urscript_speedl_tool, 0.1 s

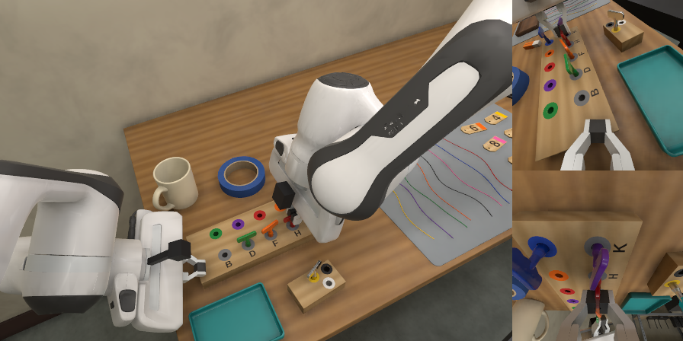R 30 519 370, -25 96 -11, 41 1 -91, 4. L -151 537 275, 82 53 21, 10 23 -97, 0. Camera 579, -6 72 69, 100 9 0

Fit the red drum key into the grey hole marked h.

speedl(in_tool([0.000, 0.000, 0.000, 0.00, 0.00, 0.00]), a=5) # right
rq_move(169) # right
speedl(in_tool([0.000, 0.000, 0.000, 0.00, 0.00, 0.00]), a=5) # left
rq_move(255) # left
